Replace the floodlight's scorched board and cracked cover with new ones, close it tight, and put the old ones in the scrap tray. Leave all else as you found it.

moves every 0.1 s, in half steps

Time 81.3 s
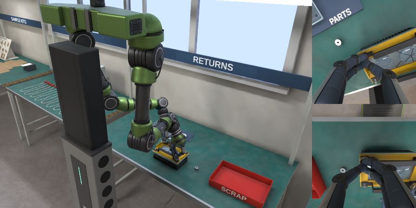C527 R533744558500600501425499566000t500498644i512505646m488502646e483668491 L515744603501600501525501403000t500503644i512498646m488496646e431665588

R496500495504656500500t500501500i500499500m500498499 L497498499498656501500t500493497i500506498m500506498
R493500494516654501500t500499500i500501500m500499500 L495498498499656503500t500496498i500504498m500504498
R491500491526650499500t500499500m500500499 L495498498500656500500t500501500i500500499m500499500
R491500491531650496500t500499500m500500499 L493498499504656498500i500499500
R489500492529652500500 L493498499503654496500i500501500
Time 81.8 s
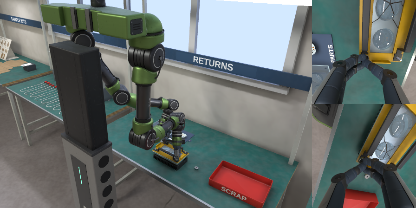C527 R532744557508599513523485596000t500497644i512506646m488503646e484669497 L515744604503600501424502435000t500504644i512497646m488495646e448659591

R491500495522654505500 L493498499504654498500i500501500m500501500
R494500501511654515500 L496498502503652501500
R499498507500652524500i500499500 L499500503503654505500
R502498508492650530500 L499500503502654508500
R504498509489650532500m500500501 L499500503503654505500
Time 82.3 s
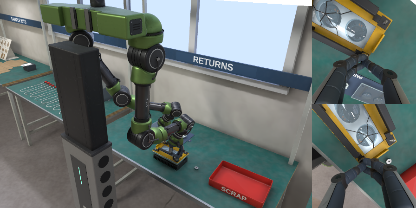C527 R532744558508599507597490523000t500497644i512506646m488504646e483669499 L515744604501600499407502538000t500504644i512497646m488495646e450658585

R503498505490650527500t500499500 L498498501502654504500
R499498503495652518500 L498498501503656501500
R496498502500654509500 L496498500502656499500
R496498500502656504500 L496498500502656499500
R498498501500656500500 L497498499502656499500i500500499
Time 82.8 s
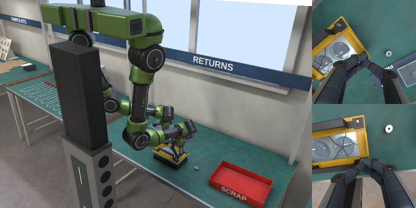C527 R532744558500600500565500424000t500496644i512505646m488503646e477668496 L515744604499600499493501600000t500504644i512497646m488495646e435665580

R498500501500656500500m500501500 L500500500501656497500
R500502500502646499500 L501502502501648497500t500500499
R500506500501632497500 L501506502500632496500m500501499
R501510497501618497500 L502510499500618496500
R500512500501568497500 L500512500500568496500
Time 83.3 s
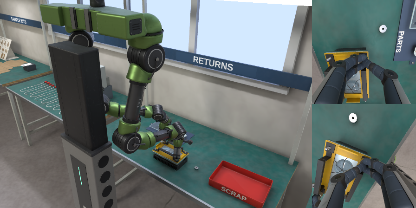C527 R532745558499600499473499404000t500496644i512505646m488504646e468664486 L515745604499600500579501562000t500504643i512497645m488496645e420668580

R498510501503500496500t500499500 L500510500501500497500m500501500
R498512501501440497500 L498514501500440500500
R498516501499398498500 L496516502498398501500i500500501
R496516502500370500500t500502499i500499500m500499500 L496518502498370501500t500496498i500503499m500503499
R496516502500352500500t500503499 L496518502500352500500t500494498i500504499m500504499
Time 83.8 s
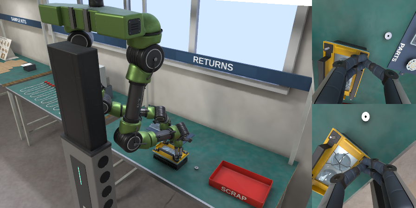C527 R532745558501600499522499402000t500496643i512505645m488503645e469665490 L515745604501600499540501592000t500505643i512498645m488497645e424668580

R496516502501342502500i500498500m500498500 L496518502501344502500t500496500i500504500m500503500
R497516499499340503500t500504499 L496518500501342502500m500502500
R497516499499340503500m500497500 L496518500501342502500i500502500
R497516499499372503500t500505498i500497499m500497499 L496518500502372504500t500495498m500503499
R497516499500420504500t500506498i500496499m500496499 L496518502500418504500t500494498i500503499
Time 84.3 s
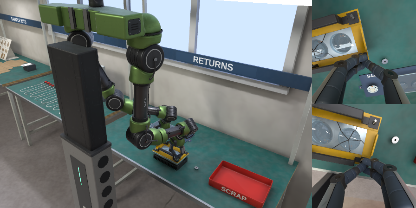C527 R532745558502600500595499469000t500496643i512505645m488502645e482669500 L515745604501600500442500582000t500504643i512499645m488497645e442662581

Rt500505499i500498499m500497499 Lt500493498m500504499
Rt500504500i500499500m500498500 Lt500492497i500504498m500505498
Lt500491497i500505498
Ri500498500 Lm500506498
R500516500499486498500 L498518501500488500500
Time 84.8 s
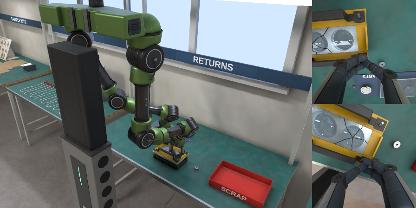C527 R531745558500600500597500477000t500498644i512506645m488503645e484669501 L514745604500600500435500576000t500503643i512499645m488497645e445661582

R498518496504446489500 L497518499500444500500
R497518495509400481500 L497518499499396498500
R497518493511366473500 L496518497498362496500
R498518492509350472500t500504499i500497499m500496499 L498518496497348495500
R501518493503344474500t500504498i500496498 L498518496496344497500
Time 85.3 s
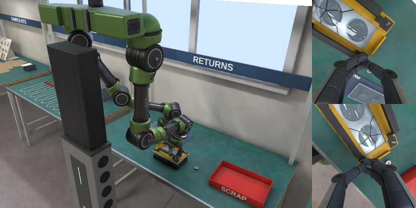C527 R531745557513599511586483548000t500498644i512506646m488503645e483669498 L514745604504600501401504510000t500503643i512499645m488497645e451657586

R504518494494342483500t500505498m500495499 L501518497496344500500
R506518499483344492500t500506498i500495498m500494498 L502518499495344504500
R510516502473344499500t500506498 L504518498494344507500
R510516506465346505500t500507498i500494498m500494498 L504518500494342507500
R510516506463346506500t500507497 L504518500495342504500
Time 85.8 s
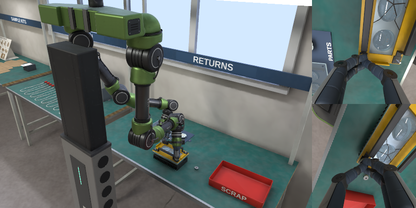C527 R532745557504599509495491599000t500499643i512506645m488502645e485669498 L514745603501600501446502416000t500503643i512499645m488497645e449658591

R507516506470346503500t500504499i500496499m500496499 L504518500496342502500
R505516502482344500500t500502500i500498500m500498500 L503518501498342501500
R505516502493344499500 L504518503497342499500
R505516502497342499500 L504518503498340501500
R505516502497342499500 L502518504498340501500
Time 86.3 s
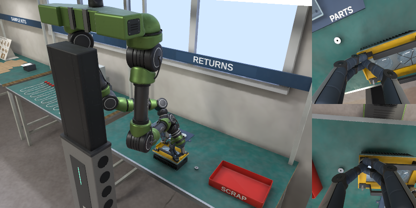C527 R532745557499600501409499542000t500499644i512505645m488502645e483668491 L515744603500600501551501414000t500503643i512499645m488497645e431665588

R504516503499344498500t500503499m500497499 L502518504498344501500
R504512503499358498500i500497499 L500514504497360499500
R502508504499374498500t500504498i500496499m500496499 L500508504499374498500
R502502504499406498500t500505498 L500504504499406498500
R504498503499472498500t500506497i500495498m500495498 L499500503499472498500
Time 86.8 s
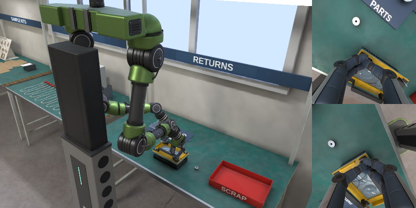C527 R532744558499600500410499456000t500498644i512506645m488502646e475664480 L516744603500600500599500486000t500503644i512498645m488497645e418669582

R503492501499538498500t500507497i500494498m500494498 L498494501500540500500
R502490499499592498500m500493497 L496492500498592501500t500493497
R501492497499626498500 L496492497498624501500t500494497i500505498m500505498
R500496496499644498500t500506497i500495498 L498496496499644498500
R500498496499654498500m500494497 L500498496499654498500m500504498
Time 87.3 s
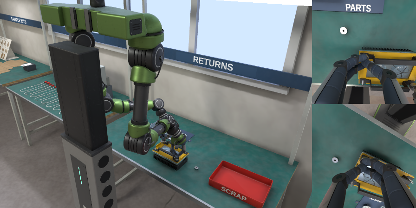C527 R533743558499600501403499525000t500499644i512505646m488503646e480666484 L515744604500600501566501425000t500503644i512498646m488497646e424667585

R498498496499656498500 L498498496499656498500
R496498497497656499500 L496498497498656501500
R494500496503656501500t500501500i500499500m500497499 L495498498498656501500m500505498
R492500493515654499500t500499500i500501500m500499500 L495498498499656503500t500498499i500502499m500502499
R491500491526652499500t500499500m500499500 L495498498501656502500t500501500i500500499m500499500
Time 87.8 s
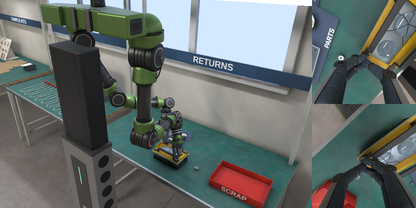C527 R532743557503600505479495598000t500497644i512506646m488503646e486669498 L515744603501600500462501408000t500503644i512497646m488496646e442661591

R491500491531650496500t500499500m500500499 L495498498504656498500i500499500
R492500493529650500500i500499500m500499499 L493498499504654498500i500501500m500501500
R492500497522652505500 L494498501504654498500i500501500m500501500
R494500501513654514500 L496498502503652501500
R498498505501654522500 L499498503503654505500
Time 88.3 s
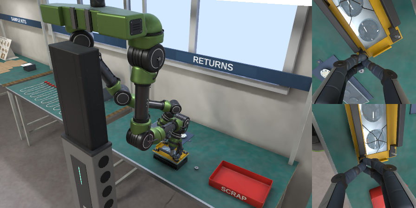C527 R531744557513598514576481562000t500497644i512506646m488503646e482668496 L514743604504600500400504492000t500504644i512497646m488496646e450658588

R501498506494652529500 L499500503502654508500
R503498507489650532500m500499500 L499500503503654505500
R501498506489650529500m500499500 L498500501502654504500
R500498504494652520500m500500499 L498498501503656501500
R496498502498654510500m500500499 L496498500502656499500i500500499
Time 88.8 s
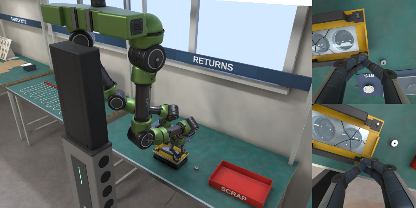C527 R532743558501600500592499461000t500497644i512506646m488504646e482669500 L515744604500600499448501586000t500504644i512497646m488496646e443662582

R496498500501654502500 L496498500502656499500
R496498500502654499500t500499499 L497498499502656499500
R498498501502656499500 L500498500502656499500
R501502502502650499500 L500502500501650497500
R502506499501634497500 L500506500501634497500
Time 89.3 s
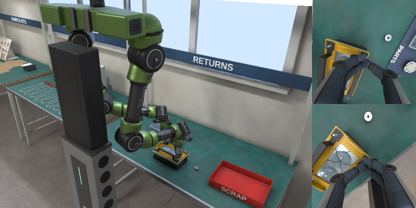C527 R532744558499600499507499400000t500496643i512505646m488504645e470666490 L515744604498600500553501585000t500504644i512497646m488496646e425668580

R502510499501620497500m500500501 L502510499498620496500t500500499
R500510500501574497500 L502512499500574496500
R498510501501506497500 L501512502500508496500m500501500
R497512499501446497500 L498514501499446498500
R497514499499400498500 L496516502498402501500
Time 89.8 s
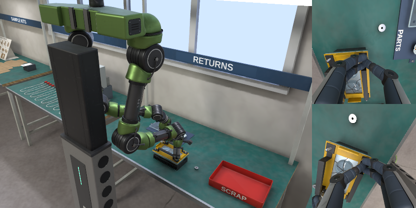C527 R532745558500600500484500401000t500495643i512504645m488502645e468664486 L515744604500600500571500570000t500505643i512497645m488497645e419668580

R498516501500372500500 L496518502498372501500i500499501
R496516502500354500500t500504499i500498500m500499500 L496518502500354500500t500496499i500502500m500503500
R496516500501344502500t500508497i500495498m500496498 L496518502501344502500t500492497i500505498m500506498
R497516499501340502500t500509497 L498518501501340502500t500491497i500505498
R497516499499340503500m500495498 L498518501499340503500
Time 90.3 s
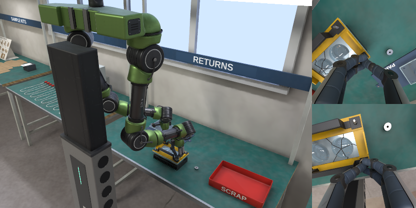C527 R532745558502600500576499435000t500497643i512504645m488502644e476668496 L515745604501600499478501597000t500504643i512499644m488497645e434665580

R496516497498342496500 L496518502499340503500
R496516495503344488500 L496518500499340503500
R497516493506346480500 L497516499499340503500t500492497i500505498
R496516491509346472500t500508497 L497516499497342499500
R498516492507344472500t500505499i500498499m500497500 L497516499498344496500
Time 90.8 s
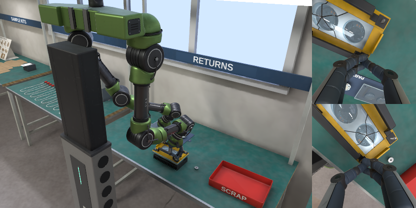C527 R531745557511599510592486536000t500498643i512504645m488501644e483669499 L514745603503600500403503523000t500504643i512499644m488497645e451658585

R501516493500344476500i500497499 L497516499497344499500
R505516496489342485500 L499518498497344504500
R509516500478344495500t500506498i500495498m500495499 L502518499494344507500
R508514503473370499500t500507498m500494498 L502516499494370507500
R506516504478418501500i500494498 L500516500494416507500
